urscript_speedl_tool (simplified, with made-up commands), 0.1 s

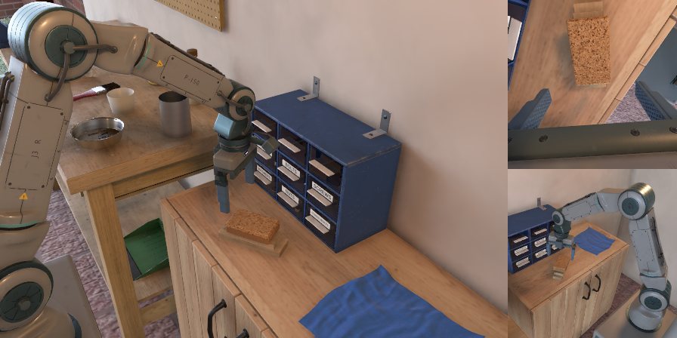R -44 585 819, 1 100 0, -44 1 -90, 110. Camera 716, -1 54 84, 100 1 0

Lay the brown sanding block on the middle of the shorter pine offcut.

speedl(in_tool([-0.064, 0.004, -0.041, 0.00, 0.00, 0.00]), a=5)
rq_move(0)
